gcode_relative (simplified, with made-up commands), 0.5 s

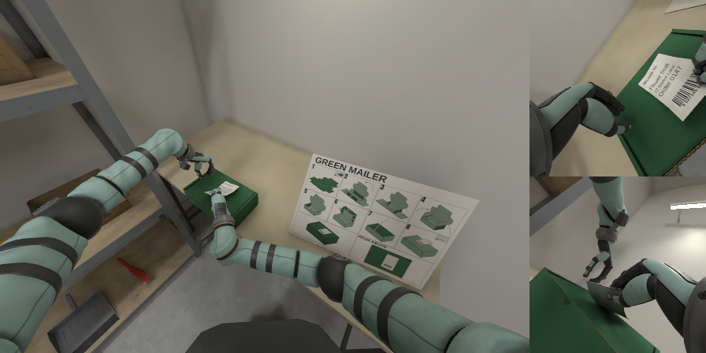R 538 147 117, 81 25 -52, 54 1 84, 0, tips 13 35 104, 18 44 105, 4 43 105. L 648 206 119, -9 8 -99, -72 69 12, 21, tips 13 -23 105, 18 -55 105, 4 -56 105. Base. Head -3 39. Camera 134 -3 612, 71 -4 -71, -5 -100 1

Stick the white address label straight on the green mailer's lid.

T1 G91 G1 X-2.3 Y-0.2 Z-9.5 A0.7 B0.3 C0.0 S0.0
T2 G91 G1 X0.0 Y0.0 Z0.0 A0.0 B0.0 C0.0 S19.9
